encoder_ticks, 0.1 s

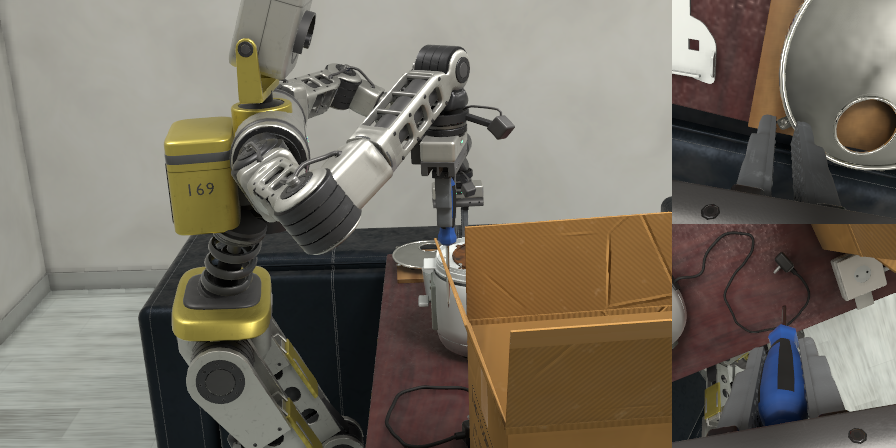R joints 117 80 -84 123 -66 114 -112, 299 -329 363, 0 0 -100, -33 -94 0, 24. L joints 88 64 -117 83 93 -61 -77, 441 420 49, 0 0 -100, -99 11 0, 14. Torso joints 396. Base. Camera 97 -1621 817, 3 94 -33, 100 -6 -7
3384,2955,1094,3447,1294,3349,771,24,3049,2779,717,2997,3102,1349,1168,14,396,0,0,2048

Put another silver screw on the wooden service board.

3384,2955,1094,3446,1294,3349,771,0,3102,2804,741,3046,3096,1277,1200,14,397,0,0,2048
